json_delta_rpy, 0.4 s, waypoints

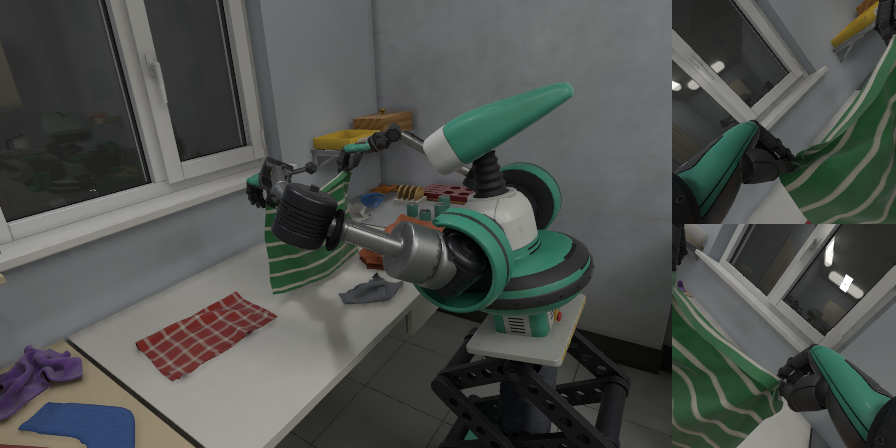R 673 -244 1104, 40 18 -90, 83 35 44, 0, tips 14 51 120, 23 58 126, 4 51 124, -13 49 121, -28 51 109. L 678 123 1103, 41 -18 -90, -81 39 -44, 0, tips 15 -45 125, 24 -53 126, 2 -47 126, -13 -47 122, -28 -49 110. Base. Camera -211 880 1442, 60 -72 -35, -78 -62 -9

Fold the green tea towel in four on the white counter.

{"right": {"position": {"x": 44.9, "y": -0.5, "z": -14.7}, "rotation": {"roll": 1.5, "pitch": -4.7, "yaw": -0.8}, "thumb": {"thumb_x": 3.7, "thumb_y": 17.4, "thumb_z": -9.4}, "index": {"index_x": -3.5, "index_y": -19.0, "index_z": -8.0}, "middle": {"middle_x": 0.5, "middle_y": -4.5, "middle_z": -2.2}, "little": {"little_x": 0.1, "little_y": 0.0, "little_z": 0.0}}, "left": {"position": {"x": 44.0, "y": 0.6, "z": -15.5}, "rotation": {"roll": -1.9, "pitch": -4.6, "yaw": 1.5}, "thumb": {"thumb_x": 4.0, "thumb_y": -31.0, "thumb_z": -15.1}, "index": {"index_x": -4.9, "index_y": 20.3, "index_z": -9.2}, "middle": {"middle_x": 2.4, "middle_y": 8.1, "middle_z": -4.4}, "ring": {"ring_x": 0.0, "ring_y": -0.3, "ring_z": 0.0}, "little": {"little_x": 0.1, "little_y": 0.0, "little_z": 0.0}}}
